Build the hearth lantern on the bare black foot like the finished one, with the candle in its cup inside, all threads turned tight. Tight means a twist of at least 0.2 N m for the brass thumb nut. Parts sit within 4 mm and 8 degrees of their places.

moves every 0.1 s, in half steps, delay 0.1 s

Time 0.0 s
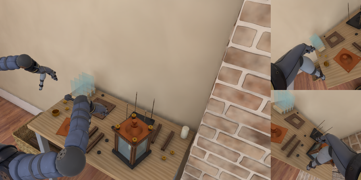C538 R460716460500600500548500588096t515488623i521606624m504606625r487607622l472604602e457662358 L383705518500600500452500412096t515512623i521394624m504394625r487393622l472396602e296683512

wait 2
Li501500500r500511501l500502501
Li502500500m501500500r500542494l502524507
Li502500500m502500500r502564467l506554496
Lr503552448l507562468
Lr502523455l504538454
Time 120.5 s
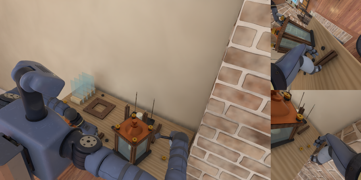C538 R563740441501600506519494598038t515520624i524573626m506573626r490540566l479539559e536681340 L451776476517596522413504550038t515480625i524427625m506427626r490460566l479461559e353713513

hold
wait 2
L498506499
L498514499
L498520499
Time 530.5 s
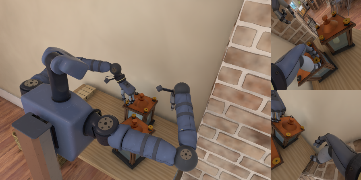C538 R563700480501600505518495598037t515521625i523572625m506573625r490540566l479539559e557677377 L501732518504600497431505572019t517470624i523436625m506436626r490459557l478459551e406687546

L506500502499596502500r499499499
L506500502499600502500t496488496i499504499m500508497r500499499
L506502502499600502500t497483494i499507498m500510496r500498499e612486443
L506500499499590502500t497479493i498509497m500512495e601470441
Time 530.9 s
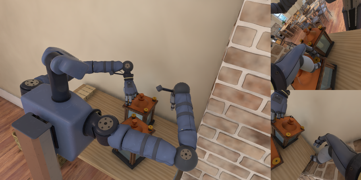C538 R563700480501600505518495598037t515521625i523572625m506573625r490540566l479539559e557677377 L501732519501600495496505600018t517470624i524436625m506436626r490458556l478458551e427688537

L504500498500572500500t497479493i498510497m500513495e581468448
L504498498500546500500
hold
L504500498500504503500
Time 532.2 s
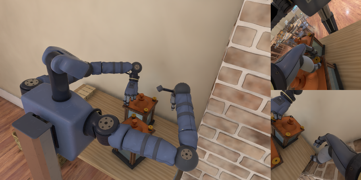C538 R564700479501600505519495598037t515521625i523572625m506573625r490540566l479539559e557677377 L502732518499600495517505598023t517472624i524434625m507433626r490457556l478458551e434685533

L494498501499402502500r500502506l500502505
L496496499498400499500t499503500i500498500r500502504l500501504e394494546
L495498496498402499500r500503504l500501502
Re498500499 L498498496498404499500m499500499r500502504l500500502e422450525
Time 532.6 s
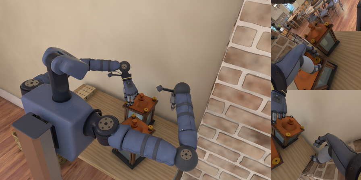C538 R563700480501600505518495598037t515521625i523572625m506573625r490540566l479539559e557677377 L502732519502600496450505586033t516477624i524429625m507429626r490459560l478460555e413685544

L498500496500414500500
L500498497501428498500e472420501
L501500498498436499500r500500502l500500502
L498500499498438499500r500499501e496456495
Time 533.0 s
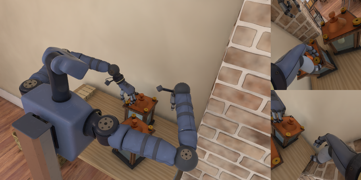C538 R563700480501600505518495598037t515521625i523572625m506573625r490540566l479539559e557677377 L501732518505600499408505539033t515477624i524429625m506429625r490461564l478460557e401672547

L498500496500440500500r500499502l501501502e500498500
L500500497500440500500l501501502e508534503
L502500501500436500500e512550504
L502498501500424500500
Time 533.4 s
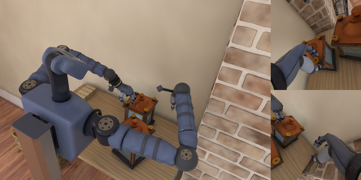C538 R563700480501600505518495598037t515521625i523572625m506573625r490540566l479539559e557677377 L501732518505600500400505495033t515477624i524429625m506429625r490460566l479461559e401670547

L503500500500410500500
L504498498500404500500
L504500498500402500500
L501500498502414501500
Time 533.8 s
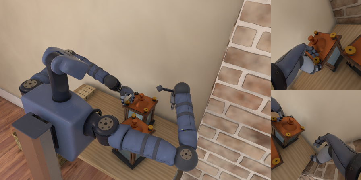C538 R563700480501600505518495598037t515521625i523572625m506573625r490540566l479539559e557677377 L501732518504600502423505437033t515477624i524429625m506429625r490460566l479461560e412675544

L501500498502432501500e567490467
L500500500502460501500
hold
hold
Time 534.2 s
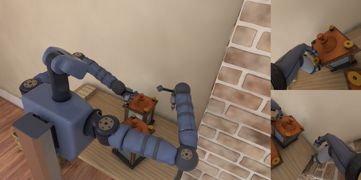C538 R564700480501600505518495598037t515521625i523572625m506573625r490540566l479539559e557677377 L502732518503600505463506407033t515477624i524429625m506429625r490460566l479461560e425674538

hold
Lt500497500i500503500m500503500
L500500500500502500500t500496500i500504500m500504500
Lt500496500i500504500m500504500
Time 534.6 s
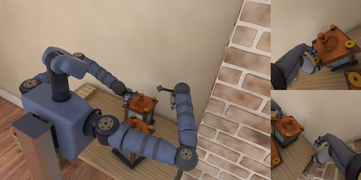C538 R563700480501600505518495598037t515521625i523572625m506573625r490540566l479539559e557677377 L502732518502600505463506407032t515477624i524430625m506429625r490460566l479461560e426674538

L500500500500506500500t500496500i500504500m500504500
L500500500500526500500t500496500i500504500m500504500
L497500500500548500500i500504500m500504500e457488521
L496500502500572500500t500495498i499502499m500502499r500500499
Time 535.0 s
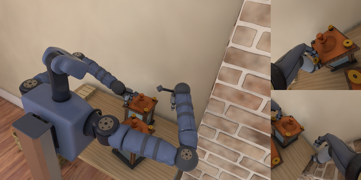C538 R563700480501600505518495598037t515521625i523572625m506573625r490540566l479539559e557677377 L502732518503600505451506413022t516472624i524435625m506434625r490460566l479461560e421673541

L496500502498590499500t501481493i498508497m500508496r500500497l500499498
L497500500497598500500t503468487i498514495m500514494l501500497e417498528
L499498502500598500500t503463483i497518493m500517492r500500497l501500497
L500498500498584499500t503463482i497519493m499518492r500500497l501500497e454470508
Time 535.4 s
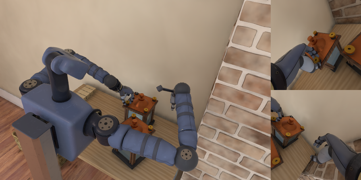C538 R563700480501600505518495598037t515521625i523572625m506573625r490540566l479539559e557677377 L501733518504600502411505454018t516469623i524436625m506436624r490460564l479461558e408673546

L502498501498568499500t503465483i497518493r500500497e478454499
L502498501498562499500t502469486i498516494m500516493r500500497l500500498e490466497
L503498502500560497500t501472487i498514495m501513494r500500497l500500498
L503498502501560498500t499477491i498511496m501510496l500500498
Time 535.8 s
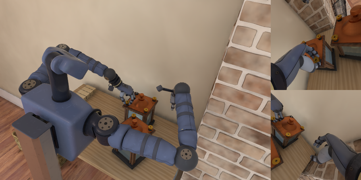C538 R563700480501600505518495598037t515521625i523572625m506573625r490540566l479539559e557677377 L501733518505600499400505509016t517468623i524437624m504437624r491460561l479461555e401666546

L502498501500560500500t498484494i498507498m501506497r500499497l500499498
L503498502500566500500l500499498
L504498501500578500500t498483494m501507497
L504498501500586500500m500508497r499499499l500499499e556552484
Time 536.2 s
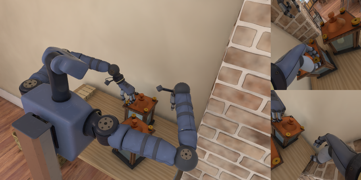C538 R563700480501600505518495598037t515521625i523572625m506573625r490540566l479539559e557677377 L501732518504600497415505552017t517469623i524437625m506436624r491459558l479460552e403676547

L504498501500594500500t498478492i498511496m500510496
L504498501500600500500t499476491i498512496m500511495r499499499l500499499e593518462
L506498499500602500500r500499499
L504498498499598502500r500498499
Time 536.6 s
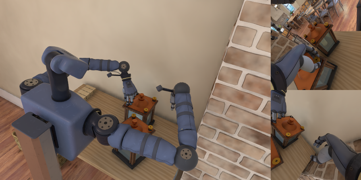C538 R563700480501600505518495598037t515521625i523572625m506573625r490540566l479539559e557677377 L501733519502600495476505597017t517468623i525437625m506436624r490458556l478459551e424685539

L504498498500582503500t498477491
L502496497502562501500
L502496497502536501500
hold
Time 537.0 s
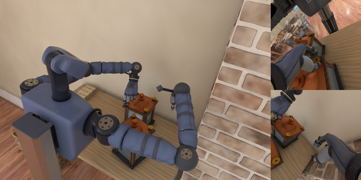C538 R563700480501600505518495598037t515521625i523572625m506573625r490540566l479539559e557677377 L502733519499600494529506596017t517468623i525437625m506436624r490457556l478459551e438685530

hold
hold
Lt498484495i498508498m500508497
L500496497500494500500t499495499i499502499m500502499e497492508
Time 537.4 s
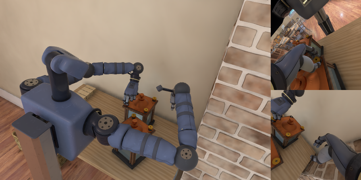C538 R563700480501600505518495598037t515521625i523572625m506573625r490540566l479539559e557677377 L502733519498600495531506595017t517468623i525437625m506436624r490457556l478459551e438684529

L500498497500474500500t500501500i500499500m500499500
L500498497502452501500t500502500i500498500m500498500
L500498497502428501500t500503500i500497500m500497500
L498500499499408502500t500504500i500496500m500495500e403502557
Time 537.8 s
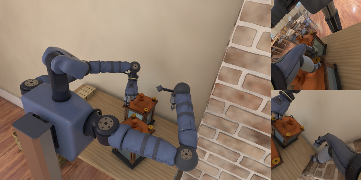C538 R563700480501600505518495598037t515521625i523572625m506573625r490540566l479539559e557677377 L502732518500600495506505600022t517472624i525434625m506434625r490457556l478459551e432684534

L496500499497400500500t499505500i499496500m500497500r500501502l501502503
L493498500500400500500t499505500m500498500r500502506l500502505
L494498498500402500500t499503500r500502504l500501504e411468533
L497500498498406499500r500501506l500501502e431436519
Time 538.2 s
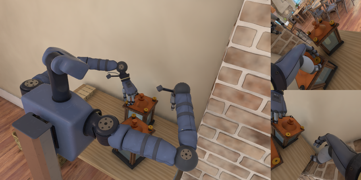C538 R563700480501600505518495598037t515521625i523572625m506573625r490540566l479539559e557677377 L502732519503600496438505578032t516477624i524430625m506430625r490459560l478460554e412684545

L500500497498420499500i500499500r500501505l500500502
L500500497500434500500r500501505
L501500498500442500500r500500502l501500502
L498498499500444500500r500500501l501500502
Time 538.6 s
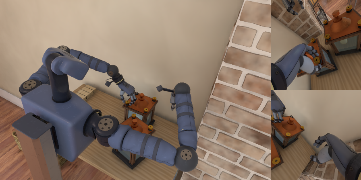C538 R563700480501600505518495598037t515521625i523572625m506573625r490540566l479539559e557678378 L502732518505600499404505527033t516478624i524429625m506430625r490460566l478461557e402665546

L498498496500446500500e506466492
L500500497500446500500l500500502e505514504
L500502500500442500500e504550511
L502500501500430500500e521554505
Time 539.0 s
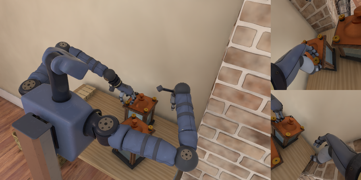C538 R563700479501600505518495598037t515521625i523572625m506573625r490540566l479539559e557677377 L501732518505600500400505492033t516478624i524429625m506430625r490460566l479461559e402662545

L503500500500412500500
L504498498501402498500
L505498496501400498500e585502469
L504498498502412501500
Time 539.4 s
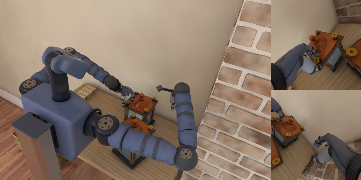C538 R563700480501600505518495598037t515521625i523572625m506573625r490540566l479539559e557677377 L501732518505600503426505433033t516478624i524429625m506430625r490460566l479461559e411670544

L501500498502428501500
L497502500502454501500
L497500500e517498490
L497500500499496502500e506490495
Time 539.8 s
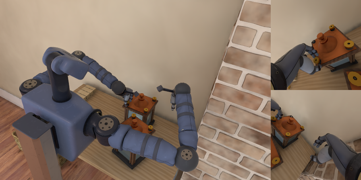C538 R564700480501600505519495598037t515521625i523572625m506573625r490540566l479539559e557677377 L502732518503600505463506407033t516478624i524429625m506430625r490460566l479461559e425671538

Le501494498
hold
Li500501500
L500500500500502500500t499496500i500504500m500504500
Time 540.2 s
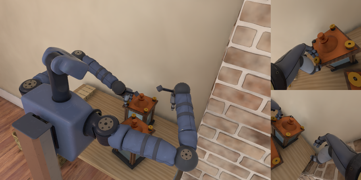C538 R563700480501600505518495598037t515521625i523572625m506573625r490540566l479539559e557677377 L502732518502600505464505407033t516478624i524429625m506430625r490460566l479461559e426670537

hold
L500500500500502500500i500504500
L500500500500504500500t500497500i500504500m500504500
L500500500500518500500t500497500i500504500
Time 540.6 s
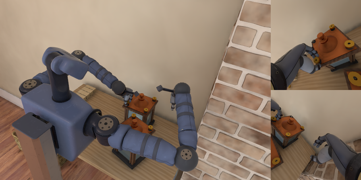C538 R563700480501600505518495598037t515521625i523572625m506573625r490540566l479539559e557677377 L502732518502600505462505408024t515474624i524434625m506434625r490460566l479461559e425670538

L500498500500540500500i500504500m500499500
L497500500500566500500t500497500
L496500502500586500500t500499500i499501500m500501500e419496535
L495500504498596499500t501482495i498508497m499510497r500500498l500500499
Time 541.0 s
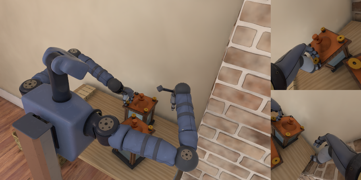C538 R563700480501600505518495598037t515521625i523572625m506573625r490540566l479539559e557677377 L502732518503600504431505428022t516472624i524437625m506433625r490460566l479461559e418670541

L496500505498596499500t503468487i497516494m499518493r500500497l501500497e422498525
L499500502498588499500t503464483i497519492m499518492e446484512
L499498502500574500500t502467485i497519493r500500497
L500498503500564500500t501470487i498517494m500516493r500500497l501500498
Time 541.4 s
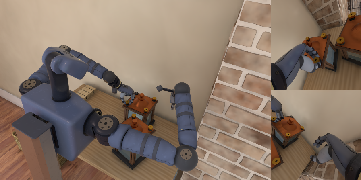C538 R563700480501600505518495598037t515521625i523572625m506573625r490540566l479539559e557677377 L501733518504600501400504493016t517468623i523438625m505436625r490460563l479461557e402668546

L502498504498562499500t500474489i498516494m501514494l500500498
L502498504500562497500t499478492i498512496m501512496r500500497l500500498
L502498501500562497500t498483494i498509497m501508497l500500498e501566506
L503498502498566499500t497486496i498507498m500507498r500499497l500499498e517592500
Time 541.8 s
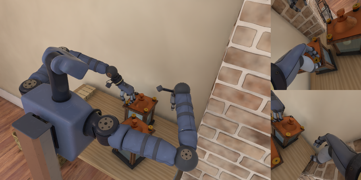C538 R563700480501600505518495598037t515521625i523572625m506573625r490540566l479539559e557677377 L501732518505600498408505538017t517470624i524438625m506436625r490460560l479461554e401676548

L503500502500580500500t497489496i499506498m500506497l500499498e540592490
L503500502500592500500t496490497i499505499m500505498l500499498
L503500502500598500500i499506498r499499498
L503500502500600500500t497486496i499508498m500507498l500499499
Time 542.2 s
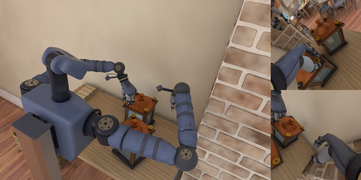C538 R563700480501600505518495598037t515521625i523572625m506573625r490540566l479539559e557677377 L501732518503600495450505586019t516470624i524437625m506436625r490459557l479459552e413690544

L504500501500602500500t497483495i498510497m500509497r500499499e608486451
L504500501500598503500t497482494m500509496r500498499
L504500498502582501500t497483495e593466445
L504498498502562501500t497485495i498509497
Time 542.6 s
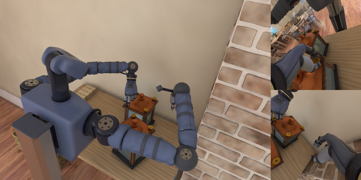C538 R563700480501600505518495598037t515521625i523572625m506573625r490540566l479539559e557677377 L502733518500600494510506599018t516470624i524438625m506436625r490458556l478459551e429688536

L503498500502534501500m500508497
Lt497486495
hold
hold
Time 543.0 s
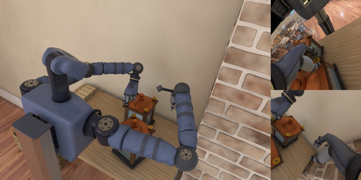C538 R563700480501600505518495598037t515521625i523572625m506573625r490540566l479539559e557678378 L502732519499600494531506595018t516470624i524438625m507436625r490457556l478459551e438685530

Lt498490497i499506498m499506498
L503498500502496501500t499497499i500502499m500502499
L503498500502476501500t500501500i500499500m500499500
L501500498500450500500t500502500i500498500m501498500e451502539
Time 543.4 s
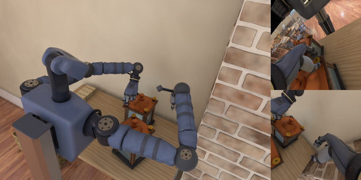C538 R563700480501600505518495598037t515521625i523572625m506573625r490540566l479539559e557678377 L502732519499600495524505597020t516471624i525436625m507435625r490457556l478459551e436685531

L500500500500426500500t500503500i499497500m500497500
L497500500499408502500t500504500i499496500m500495500e403504557
L496500499499400502500t500505500i499494500r500501502l500501504
L496498499500400500500i500496500r500502506l500501503e401484543
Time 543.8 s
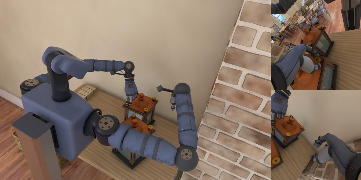C538 R563700480501600505519495598037t515521625i523572625m506573625r490540566l479539559e557677377 L502733519502600495462505592029t516475624i524431626m507430625r490457556l478459552e417685543

L497498498500402500500i500498500r500502504l501502506
L498498496500404500500r500503504l501501504e430442520
Re498494499 L498498496500418497500r500501505l501501504e454422508
L498500496500434497500
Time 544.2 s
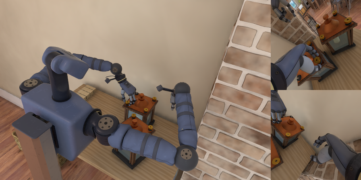C538 R563700480501600505518495598037t515521625i523572625m506573625r490540566l479539559e557677377 L502732518504600497415505552033t515477624i524429626m507430625r490460562l479461557e404678547

L498502499500442500500l500500502
L500496500500444500500e504438488
L500500497499444502500r500500501e506480495
L500500497497442500500e505522504
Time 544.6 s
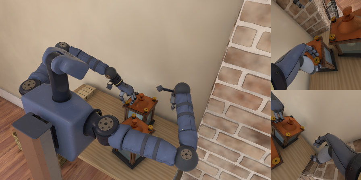C538 R563700480501600505518495598037t515521625i523572625m506573625r490540566l479539559e557677377 L501732518505600500401505511033t515477624i524429626m507430625r490460565l478461560e402663546

L501500498498440499500e510552507
L502500501501426498500e526550502
L502500501502408501500
L504498498500400500500
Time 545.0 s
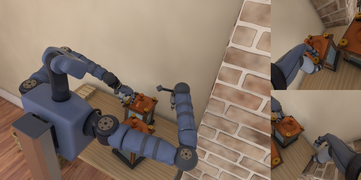C538 R563700480501600505518495598037t515521625i523572625m506573625r490540566l479539559e557677377 L501733518505600502412505452033t516477624i524429626m507430625r490460566l478461560e408671545

L504498495500402500500e587500467
L502500497502414501500
L500500500502432501500
L499500502502460501500
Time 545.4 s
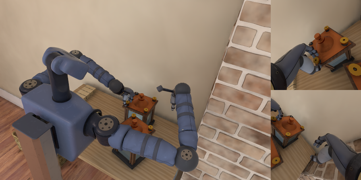C538 R564700479501600505519495598037t515521625i523572625m506573625r490540566l479539559e557677377 L502732517503600504458505410033t516477624i524429626m507430625r490460566l478461560e424672539

hold
hold
hold
Lt499498501i500504500m500504500
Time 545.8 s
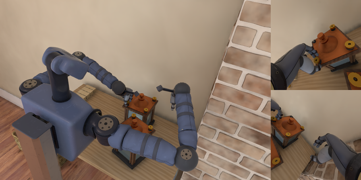C538 R563700480501600505518495598037t515521625i523572625m506573625r490540566l479539559e557677377 L502732518503600505463506407033t516477624i524429626m507430625r490460566l478461560e426673538

L500500500500502500500t499497501i500506500m500505500
L500500500t500496501i500506500m500505500
L500500500500506500500t500495500i500505500m500505500
L498500499500526500500t500494500
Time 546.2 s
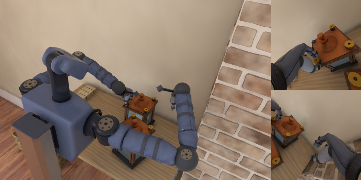C538 R563700480501600505518495598037t515521625i523572625m506573625r490540566l479539559e557677377 L502732518503600505462506408024t515474625i524435626m507434626r490460566l478461560e425673538

L498500499500548500500t501491497i499504498m499504498r500500499l500500499e456492522
L497500500500572500500t501483494i498508497m499508496r500500497l501500497
L497500500500590500500e418496534
L498498503500596500500t500487496i499506498r500500497
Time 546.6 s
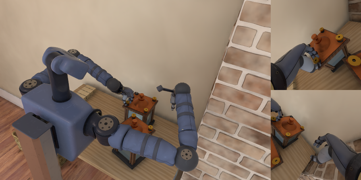C538 R563700480501600505518495598037t515521625i523572625m506573625r490540566l479539559e557677377 L502733518504600504421505438018t516470624i523438625m506436625r490460563l479461557e412671544

L498498503498596499500t501479493i499511497m500511496r500500497l501500498e427496521
L498500503498584499500t502472489i498514495m500514494l501500498e450482510
L500498503498570499500t501472489r500500497l500500498
L500498503500564500500t501474489m499514494r500500497l500500498
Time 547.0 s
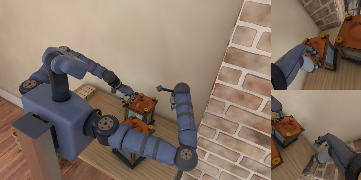C538 R563700480501600505518495598037t515521625i523572625m506573625r490540566l479539559e557677377 L501733518505600500400505497017t516469624i523438625m506436625r490460561l479461555e402669547

L502498504500564500500t500476491i498512496m499513495l500500498
L502498504498564499500t500478492i498511497m499512496r500499498l500499498e498556506
L502498504498562499500t499479493i499510497m500511496l500499498e505586504
L502498504498568499500t499481493i499509497m500509496r500499499e524588495
